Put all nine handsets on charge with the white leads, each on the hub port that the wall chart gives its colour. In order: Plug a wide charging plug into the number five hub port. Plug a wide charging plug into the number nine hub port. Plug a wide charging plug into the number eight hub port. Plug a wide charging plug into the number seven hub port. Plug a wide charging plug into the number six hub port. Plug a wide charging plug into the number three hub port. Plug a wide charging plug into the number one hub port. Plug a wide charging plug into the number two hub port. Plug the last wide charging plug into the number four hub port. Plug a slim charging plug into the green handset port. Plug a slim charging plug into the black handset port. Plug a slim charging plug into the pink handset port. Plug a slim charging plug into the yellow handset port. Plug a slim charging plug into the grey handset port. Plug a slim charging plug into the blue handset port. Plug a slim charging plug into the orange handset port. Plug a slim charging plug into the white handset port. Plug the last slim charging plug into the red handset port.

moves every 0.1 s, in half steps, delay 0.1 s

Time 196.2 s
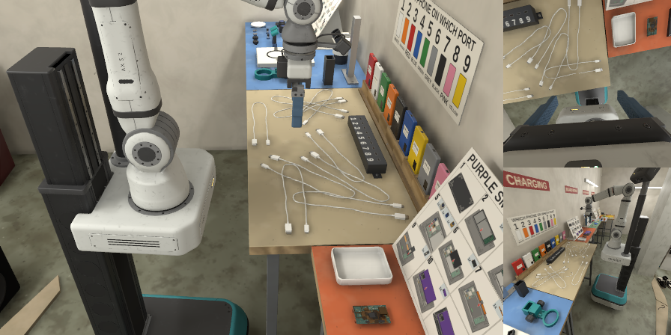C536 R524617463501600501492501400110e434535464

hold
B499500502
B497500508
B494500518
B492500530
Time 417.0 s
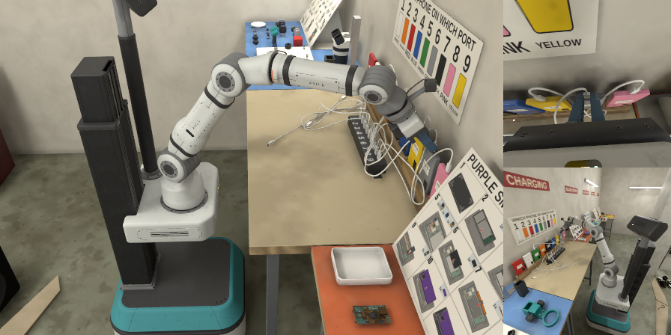C536 R611650478570571500501498400011e488619518

hold
hold
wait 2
R500502500499500502510
R500502500499500502509
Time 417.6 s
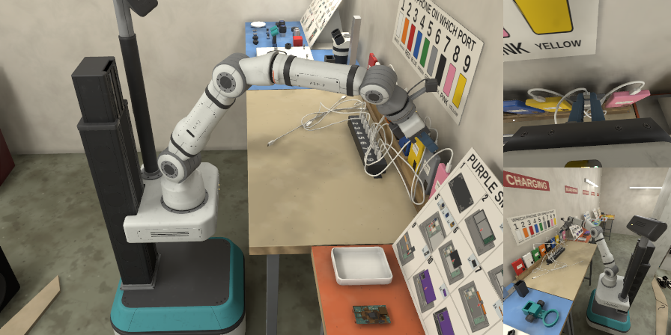C536 R611650478570572500501498400011e488619518

hold
hold
hold
R485486500
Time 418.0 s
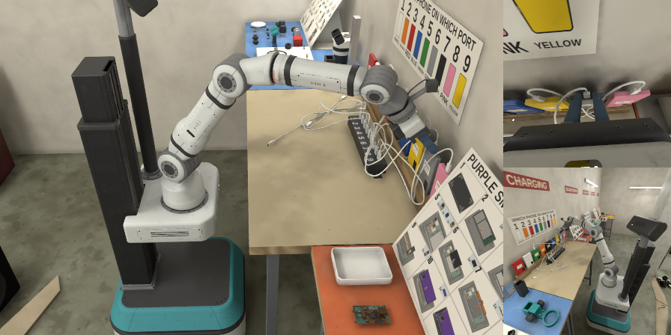C536 R611650478569572500501498400020e488619518

R464466502
R433446508499500502500
R412440516498498505522
R397442529494494513500
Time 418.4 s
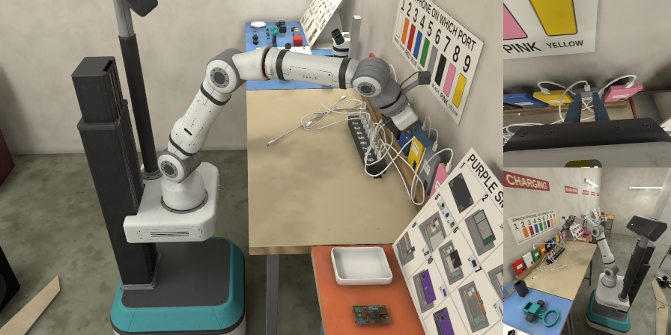C536 R604644478569573499501498400020e482615520

R391452543493490521500
R391466559488486532500
R392476570482482540500
R396486581479480548500
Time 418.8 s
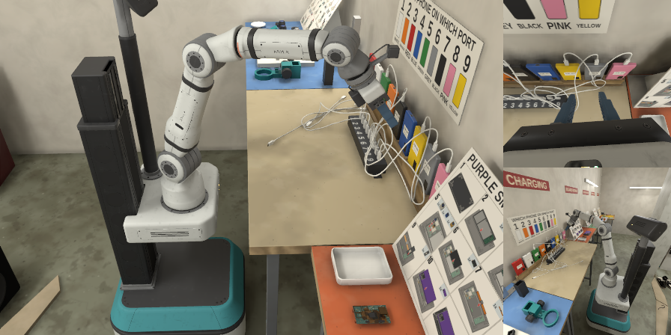C536 R581633487558581499509492401042e467608528

R396492585478478549500
R399500589479478552500
R402506592479478552500
R407512592479478552500
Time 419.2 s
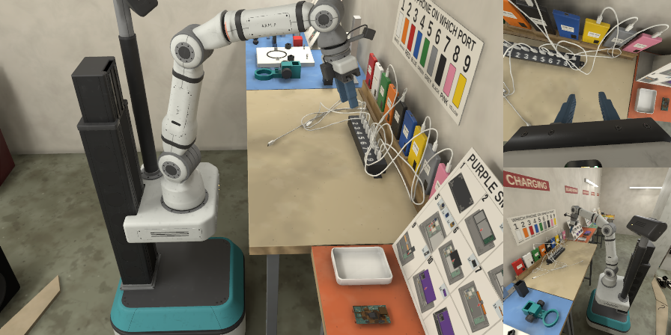C536 R557632506524596490531482406042e457605537

R407518592479478552500
R409526591479478552500
R414536591477478551500
R419548584478478549500
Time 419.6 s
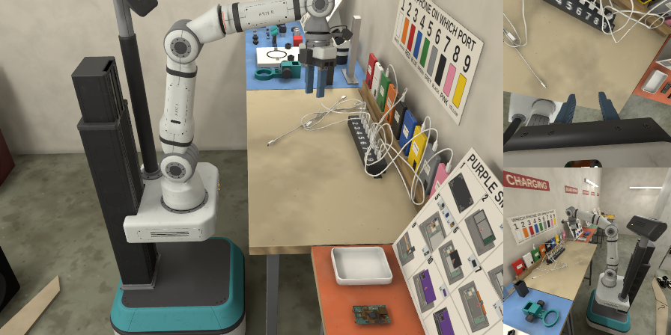C536 R539636523495597477549482415042e453604541

R424562578480478550500
R431578566481480548500
R442592557482482545500
R455604543486484537500
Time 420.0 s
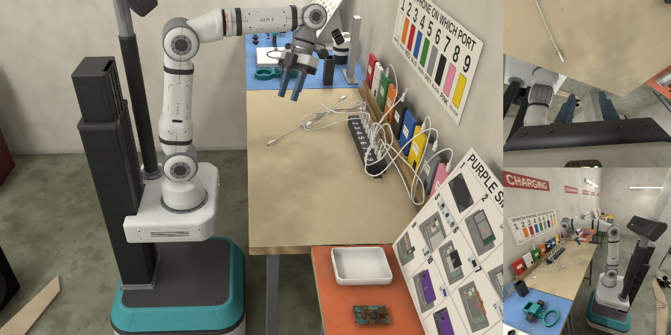C536 R523649539468585459567489427042e451604544

R464612532489486530500
R474612519493490521500
R484602511494494513500
R491582505498498505500
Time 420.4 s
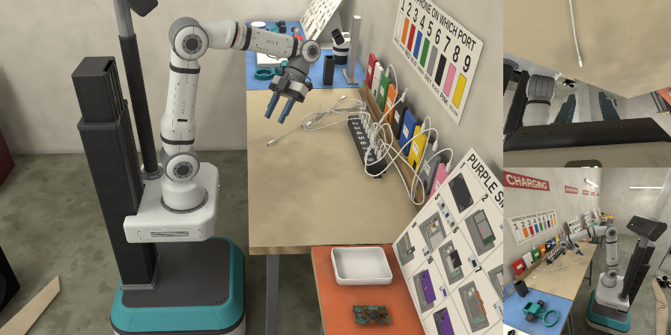C536 R514672546455572447576499434042e456605548

R497562503
R497534501502500501500
R498512499
R500502500
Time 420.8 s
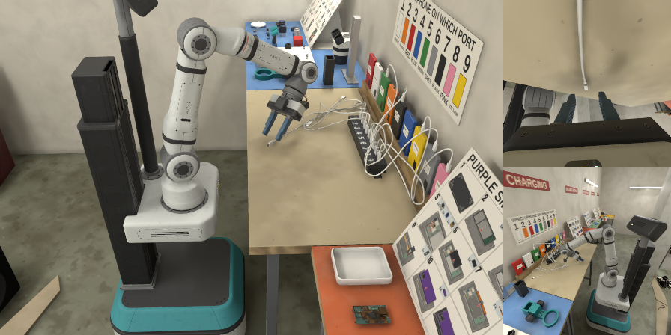C536 R513686547454570446576500435042e461606550

hold
R502500501500500500482
R503500497
R507500494
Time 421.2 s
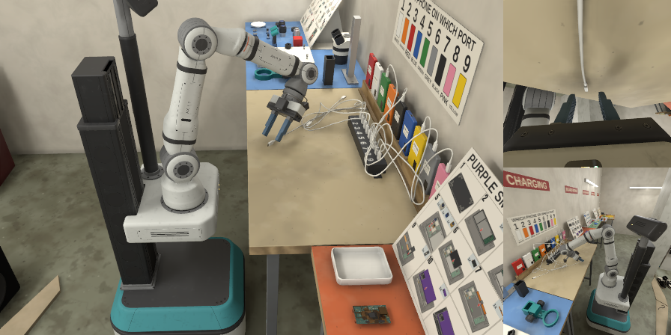C536 R513686547454570446576500435042e461606550

R510500493501502498500
R509500495
R509502495
R510502493
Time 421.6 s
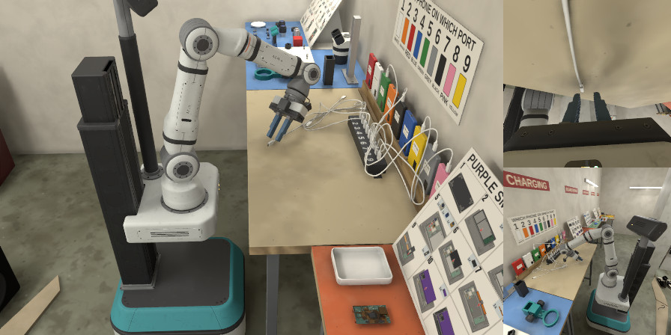C536 R515686545454571446576500434024e462606550

R510502493
hold
hold
R500498500500500500496
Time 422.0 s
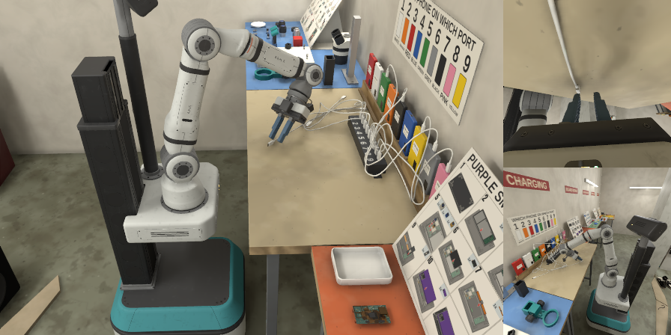C536 R516686544454571446576500434024e464606550

hold
R500500500
R500504500
R500508500
R500512500
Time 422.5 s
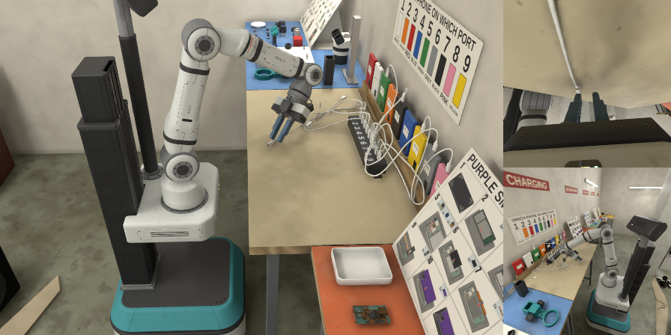C536 R517687544454571446576500434020e464606550

R499512502
R497512501
R500500500
hold
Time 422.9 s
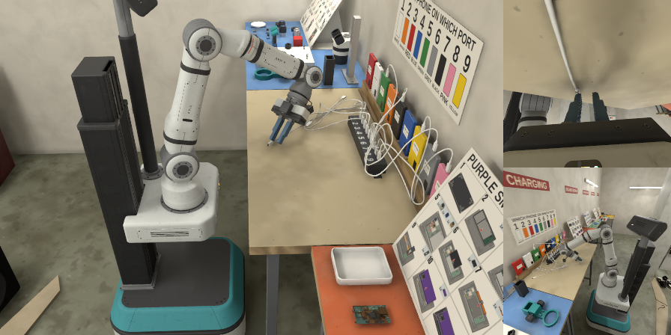C536 R517688545454570446576500434019e464607550

hold
hold
hold
hold
R495500502
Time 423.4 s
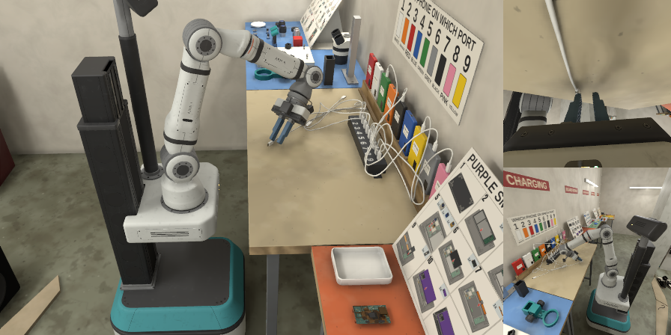C536 R517688545454571446576500434020e464607550

R489498504
R489498506
R490500507501500498500
R492502508
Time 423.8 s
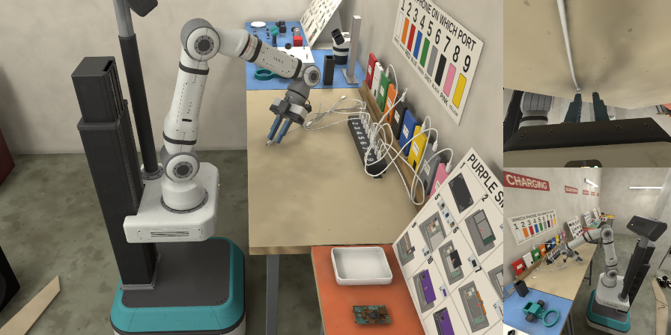C536 R515688545454571446576500435020e463606550

R492504508
R493508506
R494512504
hold
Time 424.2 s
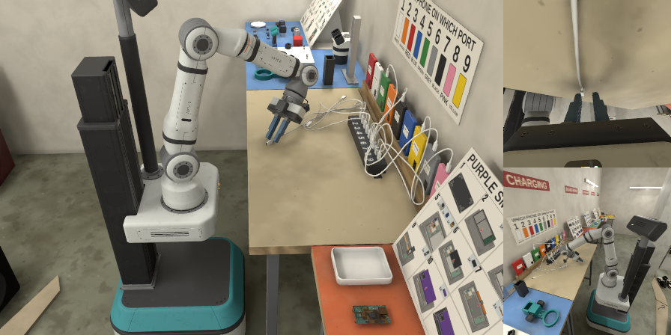C536 R513688547454571447576500435020e462606550

R498508499
R494498504
R491498509
R492504508
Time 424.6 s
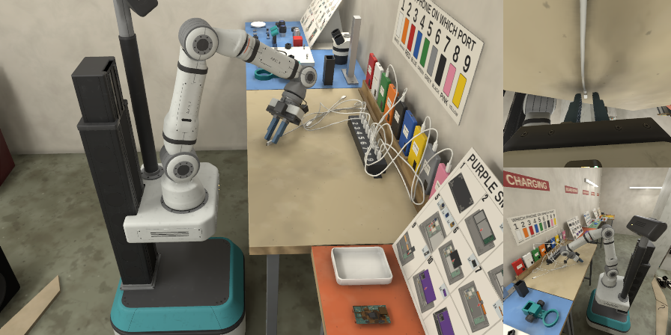C536 R512689548454571447576500435020e462606550

R497512503
R500512500
hold
hold
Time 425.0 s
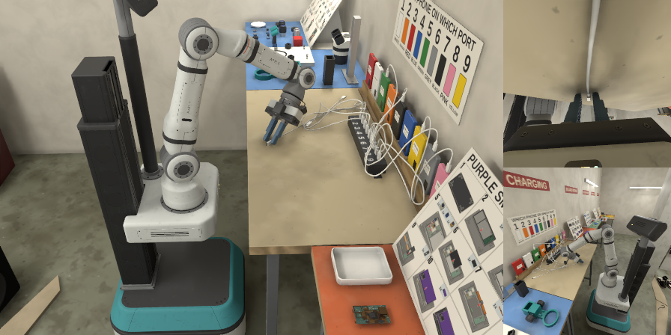C536 R512691548454571447576500435020e462606551

R500502500500500500480
hold
hold
hold
hold
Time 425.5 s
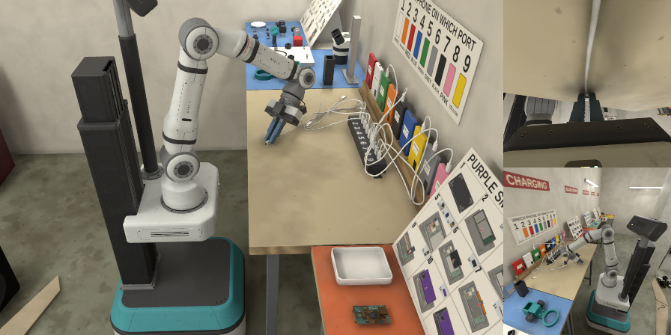C536 R511691548454571446576500435006e462606551

hold
R501494498
R501480498
R500476500
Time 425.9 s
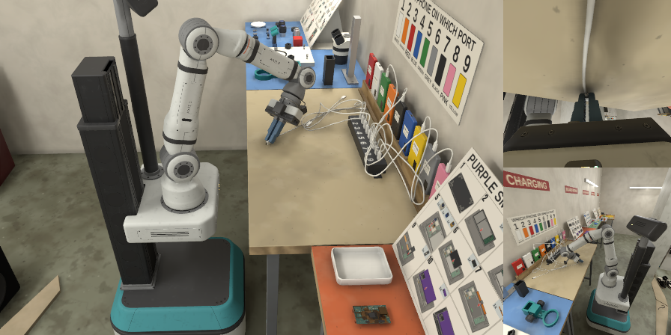C536 R512690548454571447576500435005e462606550

hold
hold
R500500500
hold
R496490509
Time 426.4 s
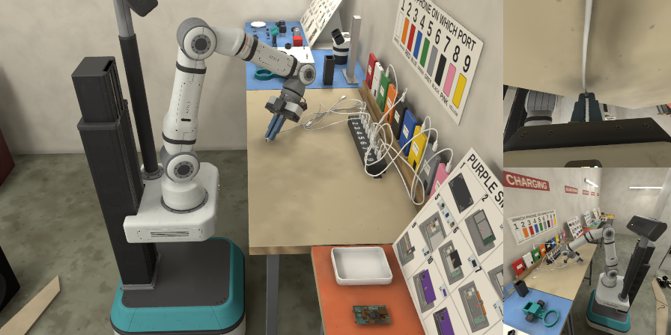C536 R512687548454571447576500435005e460606550

R491474525
R484446532500498500500
R479414523
R478394495500496500500
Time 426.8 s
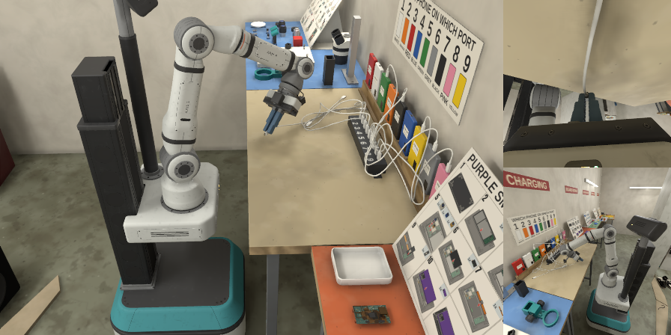C536 R510682552454571446576500435005e458605550

R483392460500496500500
R488412423499494502500
R493446392499494502500
R501484376499492502500
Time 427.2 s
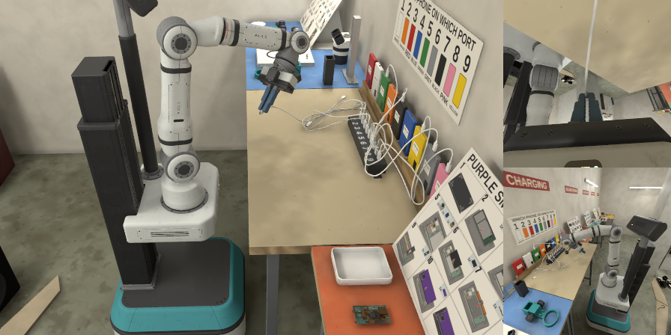C536 R506660545457572445578500438005e446603545

R504516373499492502500
R509540377497492501500
R513556381497492501500
R515568386498492499500
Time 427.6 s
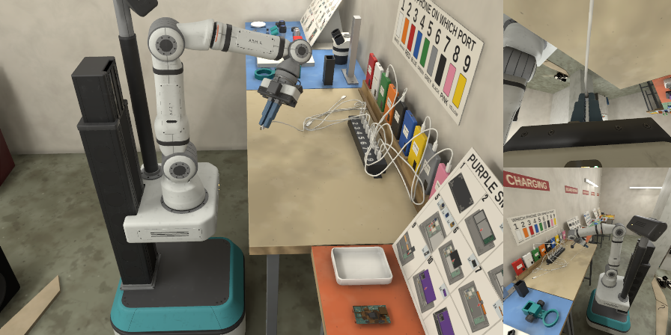C536 R507662519458571443581501441005e441603542

R515578393498492499500
R514580405500494500500
R513580421500496500500
R512572439
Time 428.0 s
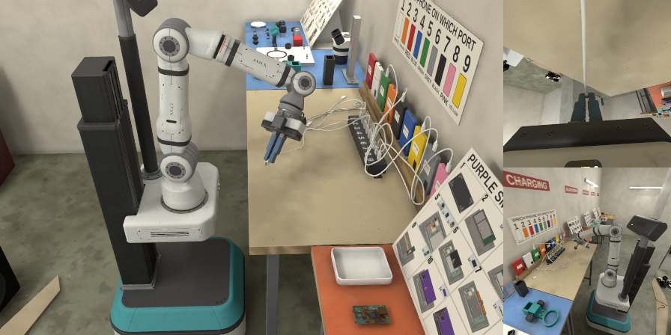C536 R511677497461571441583501445005e447603541

R508558462
R504538482500498500500
R501518494
hold
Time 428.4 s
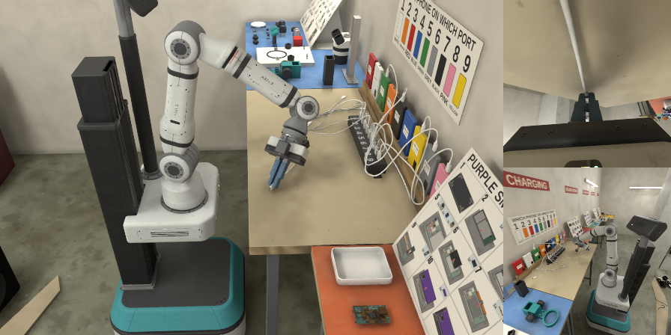C536 R513690488461571441584500446005e455604539

hold
R500500500500500500540
R500500500500500500540
R500500500500500500540
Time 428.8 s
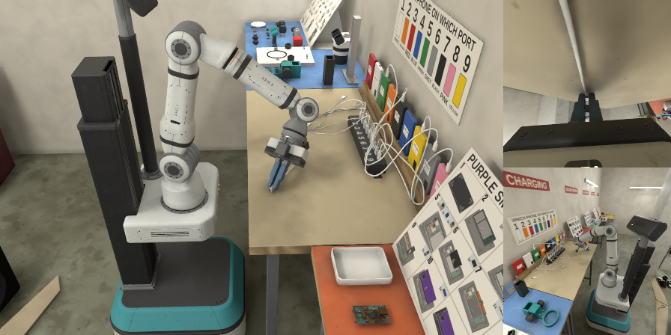C536 R513690488461571441584500446011e455604539

R500500500500500500539
hold
hold
hold
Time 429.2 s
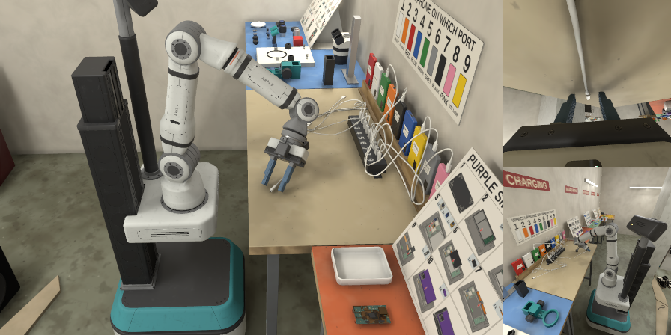C536 R513690488461571441584500446051e455604539

hold
R500496500
R500484500
R500472500
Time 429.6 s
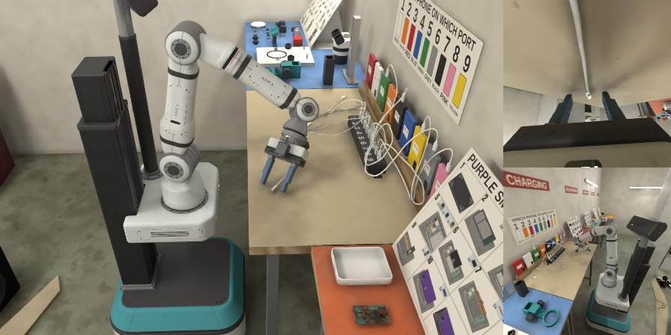C536 R513689488461571441584500446054e455604539

R498476499
hold
hold
hold
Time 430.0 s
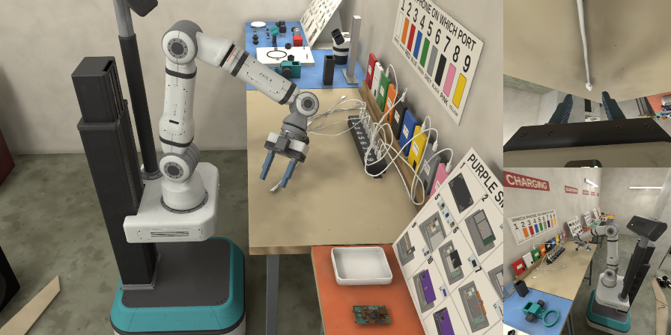C536 R512686488462571441584500446054e453604539

hold
hold
hold
hold
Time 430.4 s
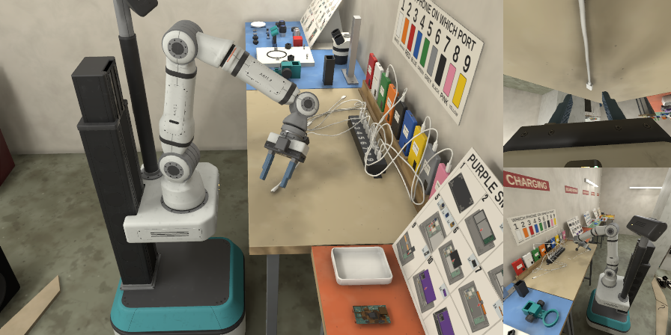C536 R512686488462571441584500446054e453604539

hold
hold
hold
hold
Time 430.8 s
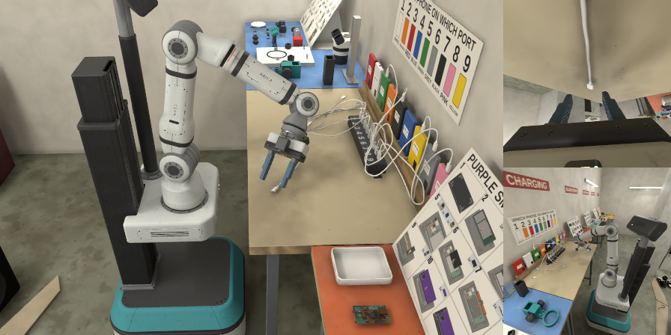C536 R512686488461571441584500446054e453604539

hold
hold
hold
hold
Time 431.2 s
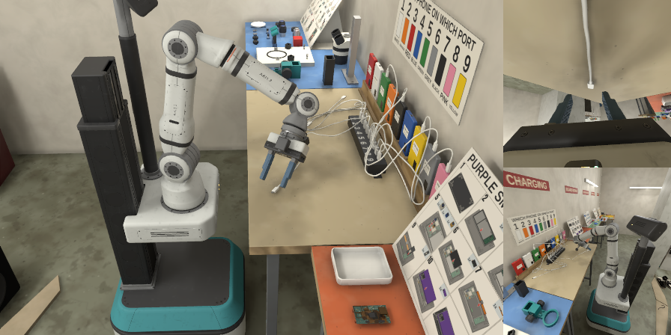C536 R512686488461571441584500446054e453604539

hold
hold
hold
hold
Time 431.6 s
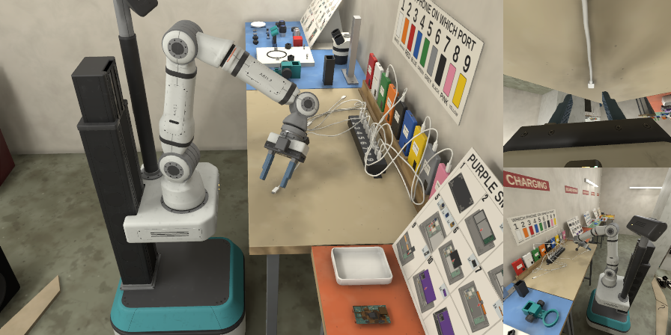C536 R512686488461571441584500446054e453604539

hold
R500500500500500500465
R503502499
R508504497
R511506496500502500500
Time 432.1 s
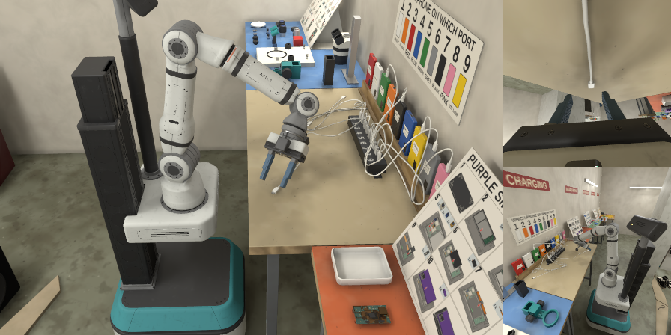C536 R513686488461571441584500446050e453604539

R510506498
R508506497498502499500
R505508498
R503510499
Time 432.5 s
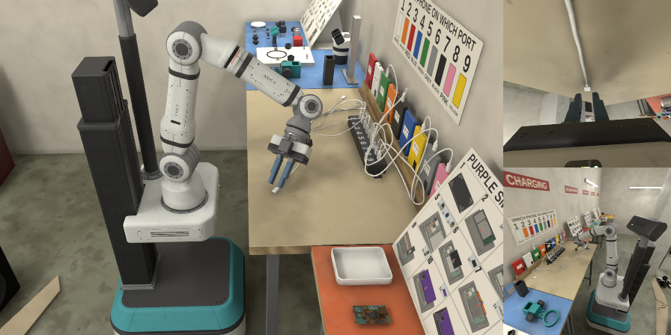C536 R515687487461570441583500445019e456605538

R500510500
R500510500
R500510500
R500510500
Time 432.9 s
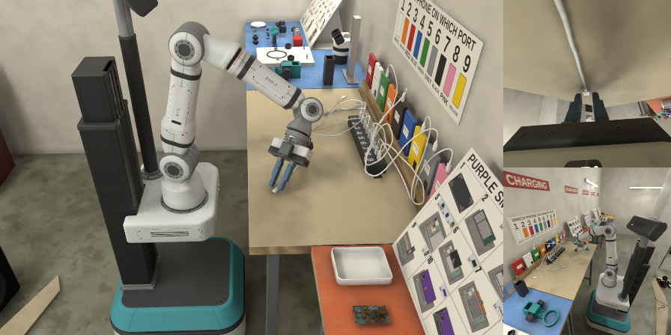C536 R515690487461570441583500445019e458605538

R498512499
R500512500
R500500500
hold
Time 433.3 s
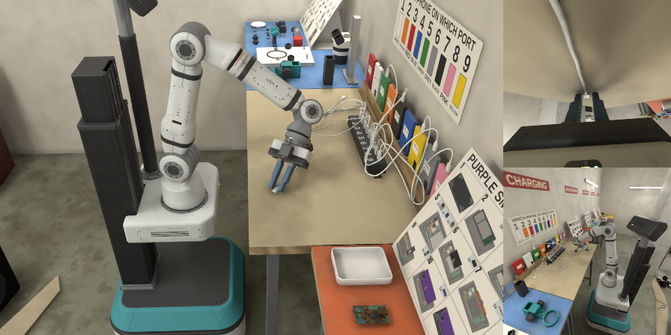C536 R515691487461570440583499445019e458605538

hold
hold
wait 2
R498500499502500501481
hold
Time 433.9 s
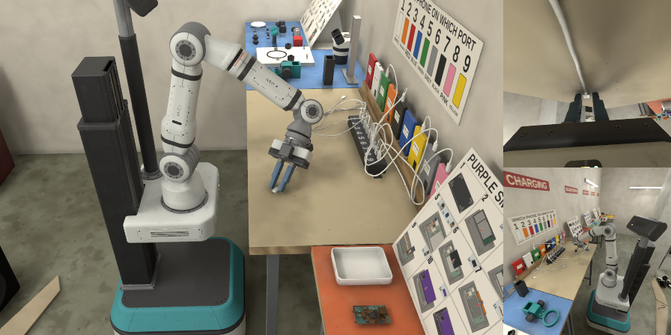C536 R515691487461570441583500445019e458605538

hold
hold
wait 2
R500494500
R500480500
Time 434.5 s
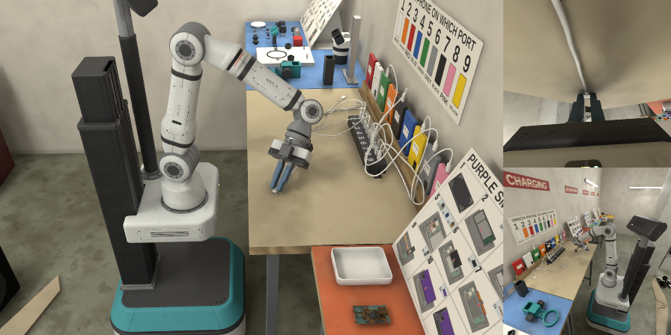C536 R515691487461571441583500445011e458605538

R500474500
hold
R500496500
hold
